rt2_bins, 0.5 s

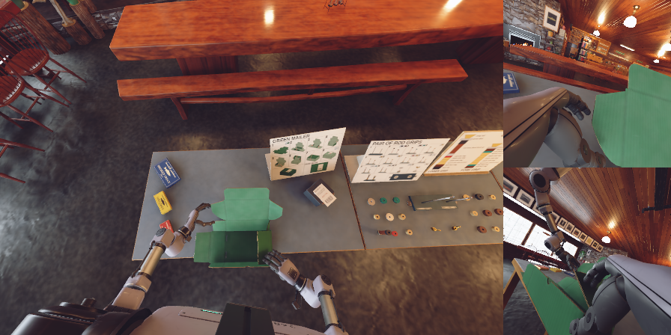R 94 -98 895, 21 69 -69, 51 52 68, 65, tips 15 7 124, 24 87 125, 5 87 125, -14 87 122, -36 87 109. L 282 234 909, 33 -75 -57, -93 -35 -7, 69, tips 15 -4 125, 24 -88 125, 5 -88 126, -14 -88 122, -37 -89 109. Base. Head 8 68. Camera 216 8 1829, 36 5 -93, 14 -99 0

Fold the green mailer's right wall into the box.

0 128 128 128 128 128 128 85 128 128 128 128 128 128 128 128 128 128 128 128 128 128 128 132 112 128 128 128 128 102 128 123 128 128 131 128 128 131 128 128 130 128 129 129 128 128 128 128 128 128
